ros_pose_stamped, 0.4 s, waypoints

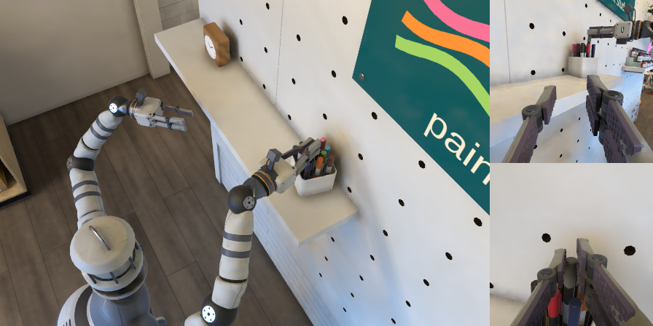R 601 -32 1427, 98 22 1, 22 -97 8, 12. L 404 332 1284, 64 -76 14, -77 -64 4, 36. Camera 118 -564 2330, 28 51 -81, 87 -49 0
right_pose: {position: {x: 0.6010, y: -0.0318, z: 1.4271}, orientation: {x: -0.697, y: -0.106, z: -0.708, w: 0.049}}
right_gripper: {position: 0.0121}
left_pose: {position: {x: 0.4038, y: 0.3315, z: 1.2844}, orientation: {x: 0.601, y: -0.263, z: 0.677, w: 0.334}}
left_gripper: {position: 0.0363}

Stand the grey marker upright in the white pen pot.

right_pose: {position: {x: 0.6063, y: -0.0326, z: 1.4053}, orientation: {x: -0.715, y: -0.100, z: -0.689, w: 0.059}}
right_gripper: {position: 0.0078}
left_pose: {position: {x: 0.4040, y: 0.3313, z: 1.2843}, orientation: {x: 0.601, y: -0.263, z: 0.677, w: 0.334}}
